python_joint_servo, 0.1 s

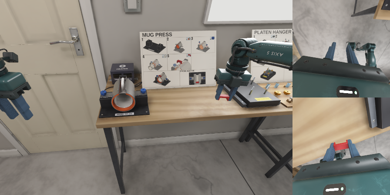R joints 109 45 -121 64 -69 81 26, 566 -384 62, 0 1 -100, -22 -98 -1, 40. L joints 98 64 -79 105 98 -106 -147, 429 319 147, 1 0 -100, -16 -99 0, 34. Torso joints 267. Base. Head -5 36. Camera 116 -8 410, 81 -7 -59, -9 -100 0
right.servo_j([1.909, 0.786, -2.113, 1.109, -1.212, 1.412, 0.447])
right.gripper.move(0.040)
left.servo_j([1.712, 1.114, -1.382, 1.826, 1.714, -1.851, -2.567])
left.gripper.move(0.034)
torso.move(0.267)
base.move(0.000, 0.000, 0.000)
head.move(-0.089, 0.629)

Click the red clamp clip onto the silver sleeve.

right.servo_j([1.920, 0.783, -2.109, 1.103, -1.210, 1.430, 0.445])
right.gripper.move(0.030)
